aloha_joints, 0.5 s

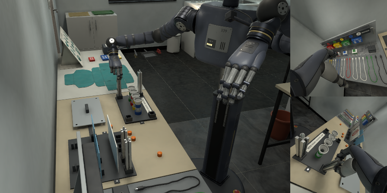R joints -36 53 42 82 99 -89 -95, 262 -568 966, 1 1 -100, 47 88 1, 17, tips 14 30 124, 23 62 125, 6 63 124, -10 42 56, -22 42 51. L joints 99 58 -72 92 75 -84 33, 598 332 1325, 0 0 -100, -100 0 0, 96, tips 15 12 123, 21 -106 124, 4 -106 125, -13 -107 122, -28 -104 102. Torso joints 850. Base. Camera 1202 595 1638, -63 -62 -48, -70 71 1
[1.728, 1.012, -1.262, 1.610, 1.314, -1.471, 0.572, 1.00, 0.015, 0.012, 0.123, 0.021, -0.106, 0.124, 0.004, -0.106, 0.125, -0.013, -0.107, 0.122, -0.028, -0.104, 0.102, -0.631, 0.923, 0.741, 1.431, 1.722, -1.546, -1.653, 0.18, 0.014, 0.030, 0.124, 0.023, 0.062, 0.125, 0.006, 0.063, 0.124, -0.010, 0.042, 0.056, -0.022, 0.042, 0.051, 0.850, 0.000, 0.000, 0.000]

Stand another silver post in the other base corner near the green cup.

[1.730, 1.012, -1.261, 1.609, 1.315, -1.473, 0.571, 1.00, 0.015, 0.012, 0.123, 0.021, -0.106, 0.124, 0.004, -0.106, 0.125, -0.013, -0.107, 0.122, -0.028, -0.104, 0.102, -0.641, 0.921, 0.754, 1.440, 1.722, -1.555, -1.644, 0.03, 0.017, 0.057, 0.114, 0.021, 0.047, 0.120, 0.005, 0.051, 0.120, -0.011, 0.042, 0.056, -0.021, 0.042, 0.051, 0.849, 0.000, 0.000, 0.000]
